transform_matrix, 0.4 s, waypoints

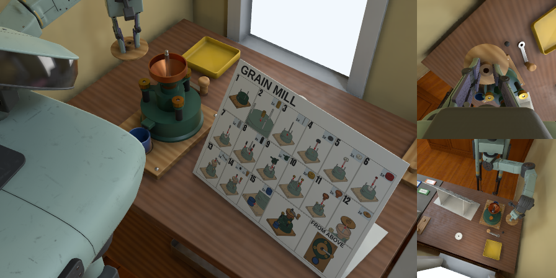R 745 215 177, -1 0 -100, 68 -74 0, 25. Base. Camera -171 -456 1004, 61 30 -73, 43 -90 -1
matrix: 0.735 0.678 -0.005 0.745 0.678 -0.735 0.001 0.215 -0.003 -0.005 -1.000 0.177; gripper: 0.025
base: 0.000 0.000 0.000

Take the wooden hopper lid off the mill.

matrix: 0.733 0.680 0.001 0.746 0.680 -0.733 -0.002 0.218 -0.001 0.002 -1.000 0.078; gripper: 0.021
